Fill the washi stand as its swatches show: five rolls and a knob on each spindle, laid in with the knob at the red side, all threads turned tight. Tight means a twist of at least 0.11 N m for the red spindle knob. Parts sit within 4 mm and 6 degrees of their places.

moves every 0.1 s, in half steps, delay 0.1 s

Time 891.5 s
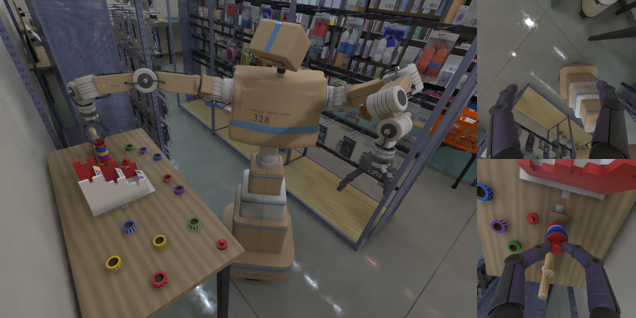C537 R349652472499600500428499431011t500486645i500514646e409585484 L608635390500600500400500508126t500575646i500426647e633561438

hold
hold
R501500504t500514494i500477489
R501498504t500505498i500492497
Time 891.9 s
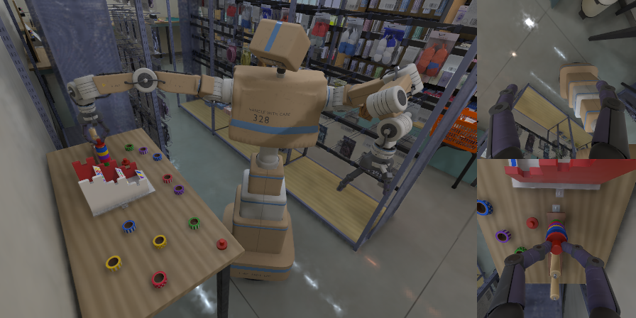C537 R349652472499600500419499441011t500486645i500514646e409585484 L608635390500600500400500508126t500575646i500426647e633561438

R503496503t500499500i500501500
R503496503500498500500t500497500i500503500
R503492503500484500500t500496500i500504500
R504490502500464500500t500493500i500507500
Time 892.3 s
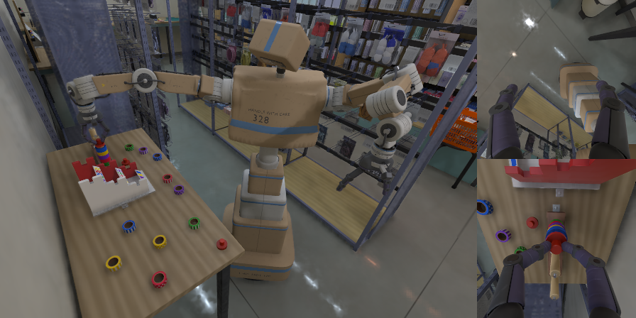C537 R349652472500600500420500440016t500483645i500516646e409585484 L607635390500600500400500508126t500575646i500426647e633561438

R505490503500434500500t500494501
R505494503500408500500t500497501
R504496502500396500500
R504496502500394500500
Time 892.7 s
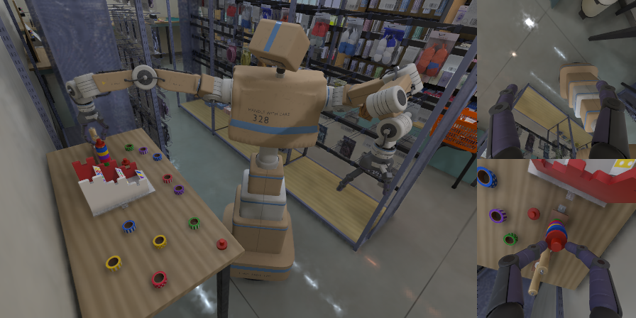C537 R349651473500600500453500412029t500477646i500522646e410582486 L607635390500600500400500508126t500575646i500426647e633561438

R504496502500392500500
R504496502500394500500
R503496503500394500500
R503496503500396500500
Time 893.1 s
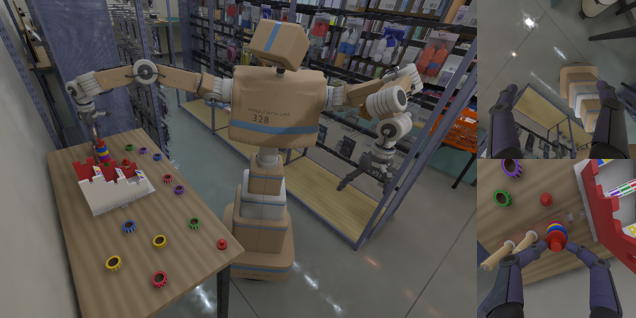C537 R349651472500600500529500404029t500477646i500523646e410577488 L607635390500600500400500508126t500575646i500426647e633561438

R504496502498394501500
R504496502498394501500
R504496505500394500500
R503496503500394500500
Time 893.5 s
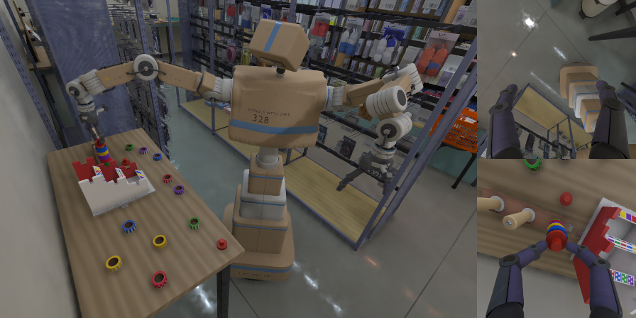C537 R349651472500600500587500451029t500477646i500523646e411574490 L607635390500600500400500508126t500575646i500426647e633561438

R503496503500394500500
R504496502500392500500
R504496502500394500500
R503496503498396501500
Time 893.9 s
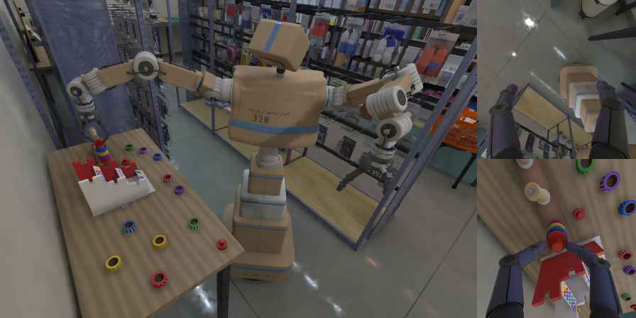C537 R349651472500600501596500527029t500477646i500523646e412572490 L607635390500600500400500508126t500575646i500426647e633561438

R503496503497394500500
R503496503499394498500
R503496503500394500500
R503498503500396500500
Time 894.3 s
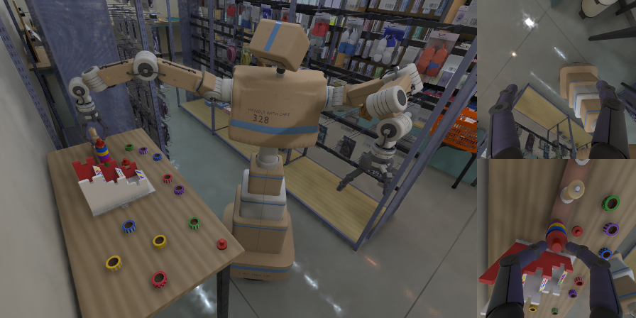C537 R349651472500600500550500587029t500477646i500523646e411573490 L607635390500600500400500508126t500575646i500426647e633561438

R504498502498394501500
R504496502497394500500
R504496502499392498500
R503496503500400500500
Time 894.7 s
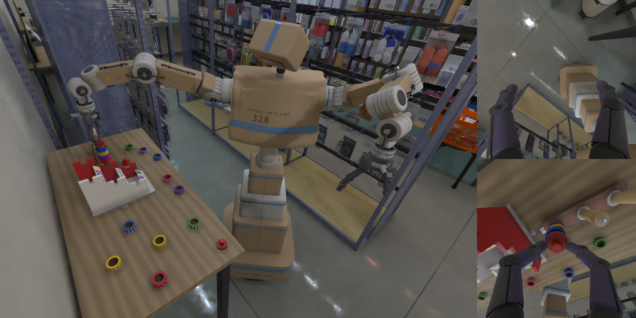C537 R349651472500600500475500597029t500477646i500523646e410576491 L607635390500600500400500508126t500575646i500426647e633561438

R504498505500422500500
R505498503500446500500
R504498502499474498500
hold
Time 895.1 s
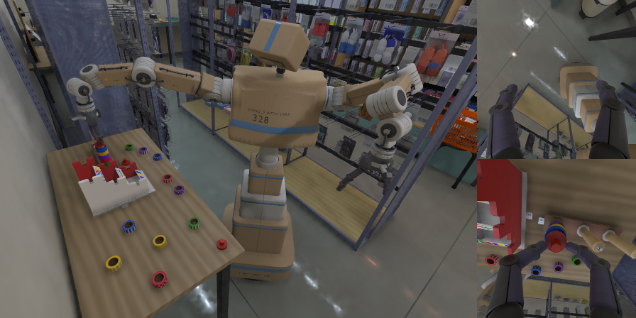C537 R349651473500600501426499567029t500477646i500523646e409580492 L607635390500600500400500508126t500575646i500426647e633561438

hold
hold
R505496503t500505500i500496500
R505498503500500503500
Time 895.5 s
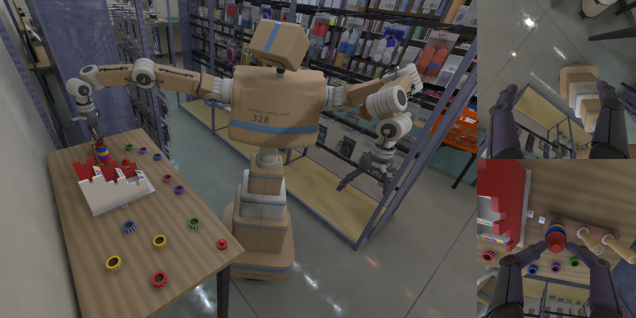C537 R349651472501600500423500564029t500477646i500523646e408581493 L607635390500600500400500508126t500575646i500426647e633561438

Rt500505500i500496500
R504498502t500505500i500496500
R504500502t500505500i500496500
R504500505500504500500t500505500i500496500
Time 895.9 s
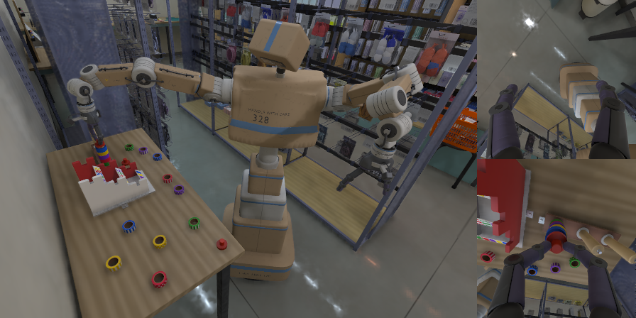C537 R349652472499600500423499564017t500484646i500518646e409580492 L607635390500600500400500508126t500575646i500426647e633561438

R504504505500516500500t500501500i500499500
R503508503500536500500t500508497i500488496
R503508503500570500500t500516492i500477489
R501508504500600500500t500521490i500470484
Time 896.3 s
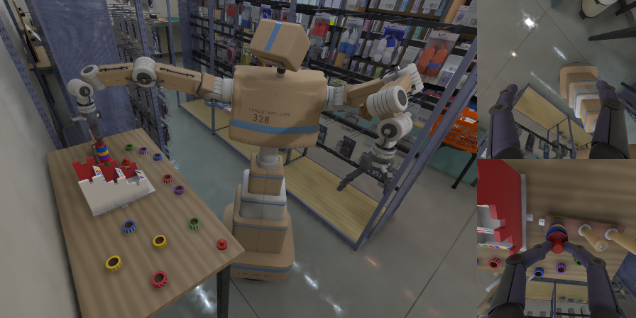C537 R349652472499600500436500577013t500486646i500516646e409580491 L608635390500600500400500508126t500575646i500426647e633561438

R501506504500614500500
R502506506500618500500t500519491
R504504505502616499500
R504504505502618499500
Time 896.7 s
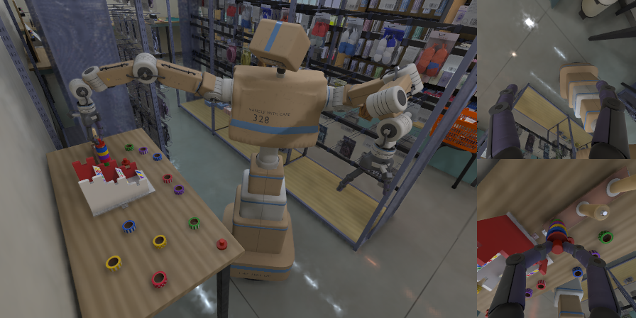C537 R349652472500600499510501599012t500487645i500515645e410575490 L608635390500600500400500508126t500575646i500426647e633561438

R504504505502618499500
R504504505502616499500
R505504503502618499500
R505504503502618499500
